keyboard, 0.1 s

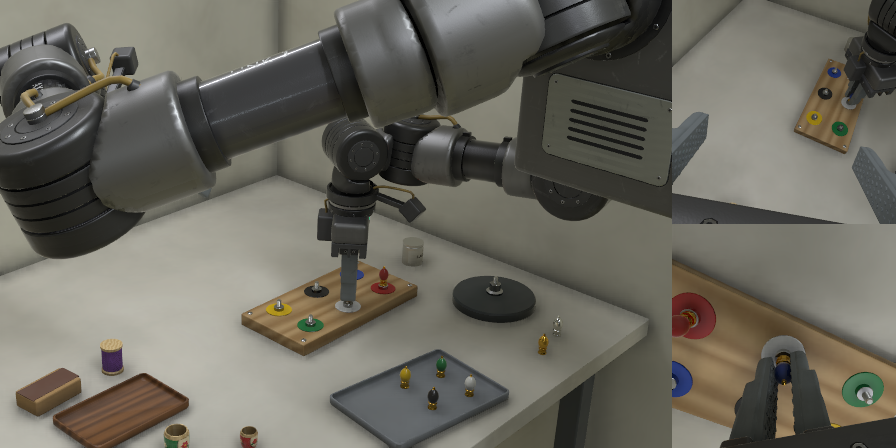R 40 725 1373, 0 100 -1, -6 -1 -100, 12. L -191 493 1214, 28 61 74, 90 11 -43, 110. Base. Camera 771, 1 42 91, 100 -3 0

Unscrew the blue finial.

R> q12 x12
